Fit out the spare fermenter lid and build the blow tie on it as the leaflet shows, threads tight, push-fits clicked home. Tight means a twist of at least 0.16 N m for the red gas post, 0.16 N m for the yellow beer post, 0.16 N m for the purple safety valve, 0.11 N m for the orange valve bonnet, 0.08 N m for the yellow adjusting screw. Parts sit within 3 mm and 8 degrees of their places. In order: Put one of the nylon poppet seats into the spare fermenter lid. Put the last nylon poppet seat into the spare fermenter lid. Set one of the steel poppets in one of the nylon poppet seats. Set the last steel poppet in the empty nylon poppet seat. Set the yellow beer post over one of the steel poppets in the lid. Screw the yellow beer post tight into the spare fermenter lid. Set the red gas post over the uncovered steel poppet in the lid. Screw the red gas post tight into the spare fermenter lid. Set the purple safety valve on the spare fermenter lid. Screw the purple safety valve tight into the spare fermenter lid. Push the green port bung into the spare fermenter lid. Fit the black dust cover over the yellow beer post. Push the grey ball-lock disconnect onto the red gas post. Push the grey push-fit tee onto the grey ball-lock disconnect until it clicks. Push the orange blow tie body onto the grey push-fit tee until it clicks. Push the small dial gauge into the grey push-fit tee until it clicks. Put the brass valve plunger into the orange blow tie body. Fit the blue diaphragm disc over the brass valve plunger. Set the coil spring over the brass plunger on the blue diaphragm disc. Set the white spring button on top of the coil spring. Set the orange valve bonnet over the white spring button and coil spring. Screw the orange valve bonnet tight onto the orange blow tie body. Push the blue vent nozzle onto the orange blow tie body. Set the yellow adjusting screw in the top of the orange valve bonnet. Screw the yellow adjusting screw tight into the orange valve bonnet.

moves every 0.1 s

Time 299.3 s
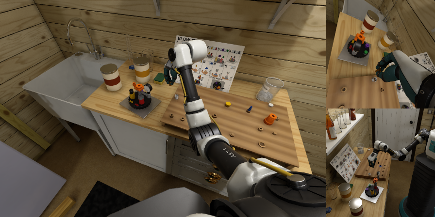C548 R511611394500600500437500578003t514539624i524556626m506557625r490543556l478542551e538608312 E479548

R472490500500481501500
R465488500499481501500
R461488501499481501500t501510497i499493497
R461488501500481501500
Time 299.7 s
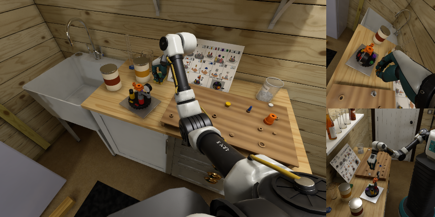C548 R497607395499600499418500557002t514539624i524555626m506557625r490543556l478542551e529600316 E479548

R462488501500480501500
R462488501500481501500
R462487501500481501500
R467489501501481500500t502511496
